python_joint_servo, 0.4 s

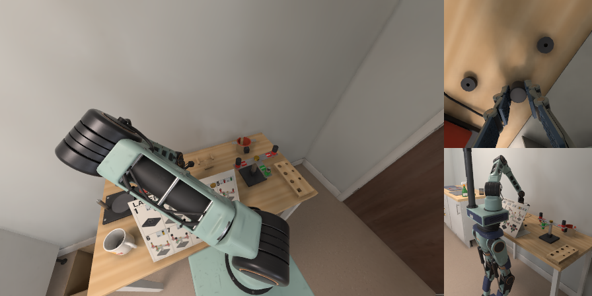R joints -50 55 -36 115 63 33 13, 438 142 40, 0 0 -100, -71 -70 0, 28. Torso joints 446. Base. Camera -5 105 784, 65 -27 -71, -38 -93 0
arm.servo_j([-0.868, 0.960, -0.637, 1.999, 1.107, 0.575, 0.230])
arm.gripper.move(0.028)
torso.move(0.446)
base.move(0.000, 0.000, 0.000)

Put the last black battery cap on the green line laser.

arm.servo_j([-0.780, 0.883, -0.751, 2.009, 1.009, 0.672, 0.148])
arm.gripper.move(0.000)
torso.move(0.447)
